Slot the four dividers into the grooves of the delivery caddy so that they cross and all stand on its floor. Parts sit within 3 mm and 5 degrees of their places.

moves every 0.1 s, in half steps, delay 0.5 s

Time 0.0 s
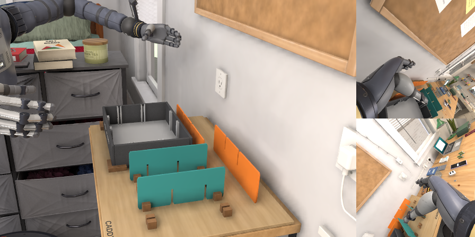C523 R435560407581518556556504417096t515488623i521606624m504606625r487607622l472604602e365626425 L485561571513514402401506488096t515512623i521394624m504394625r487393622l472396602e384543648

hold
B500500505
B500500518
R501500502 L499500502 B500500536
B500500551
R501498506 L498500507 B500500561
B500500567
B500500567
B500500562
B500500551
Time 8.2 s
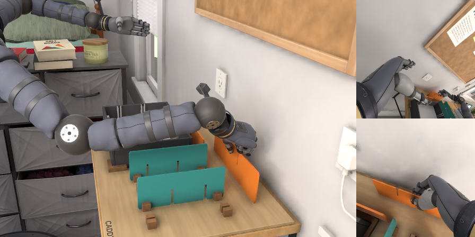C523 R539619474495589546596492525000t515539624i523553625m506552625r490540563l479539556e441594441 L456561619547514413412506454096t515512623i521394624m504394625r487393622l472396602e334543656

hold
hold
hold
hold
hold
hold
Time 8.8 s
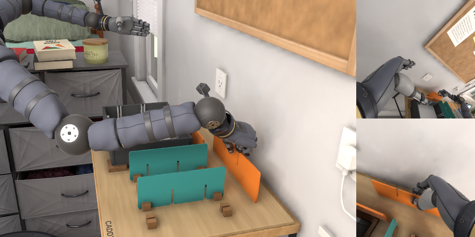C523 R539618474495589546596492526000t516539624i524553625m506552625r491539559l479539554e441594441 L456561619547514413412506454096t515512623i521394624m504394625r487393622l472396602e334543656

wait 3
R500468500
R500432500
R498408500
R496402502
R489402507
R479410516
R455436537
R432460555
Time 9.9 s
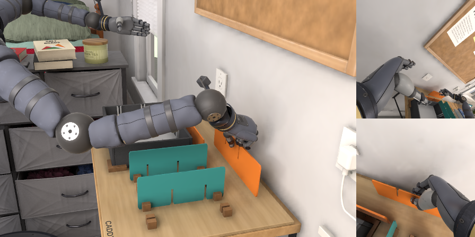C523 R539609474495589546596492525000t515539624i524553625m506552625r491537559l479538554e443590440 L456561619547514413412506454096t515512623i521394624m504394625r487393622l472396602e334543656

R421478566
R419486566
R419492568
R419494568
R419496568
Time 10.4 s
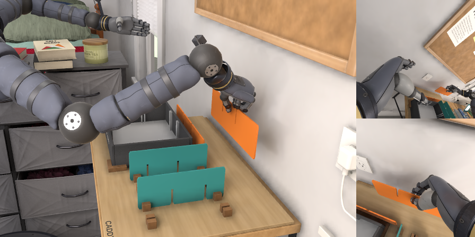C523 R532587480495589546596492525000t515539624i524553625m506552625r491537559l479538554e443588437 L456561619547514413412506454096t515512623i521394624m504394625r487393622l472396602e334543656

R419498566
R421502566
R421506568
R421510566
R423516564
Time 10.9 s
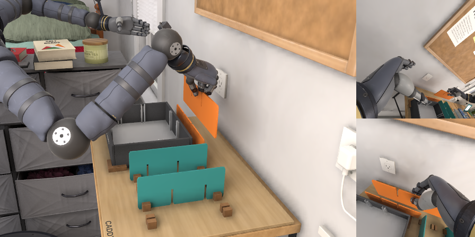C523 R510584498496589546596492525000t515539624i524553625m506552625r491537559l479538554e437596436 L456561619547514413412506454096t515512623i521394624m504394625r487393622l472396602e334543656

R432524555
R445534544
R468544526
R489544511
R500528500
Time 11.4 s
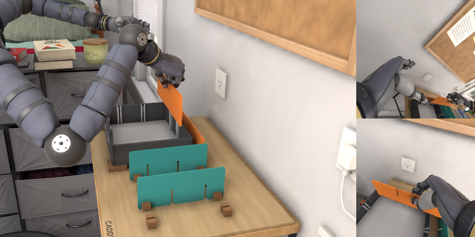C523 R488586516496589546596492525000t515539624i524553625m506552625r491537559l479538554e434602440 L456561620547514413412506454096t515512623i521394624m504394625r487393622l472396602e334543656

R500512498
hold
hold
R500502502496500496500
R498508502492500493500
